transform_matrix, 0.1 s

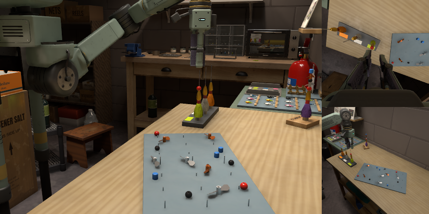R 659 49 207, 0 0 -100, 9 -100 0, 22. Base. Camera 597 -918 310, -5 97 -25, 100 5 0
matrix: 0.996 0.085 0.001 0.659 0.085 -0.996 -0.001 0.049 0.001 0.001 -1.000 0.207; gripper: 0.022
base: 0.000 0.000 0.000

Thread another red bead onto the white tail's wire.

matrix: 0.977 0.214 0.001 0.626 0.214 -0.977 -0.001 0.013 0.001 0.001 -1.000 0.199
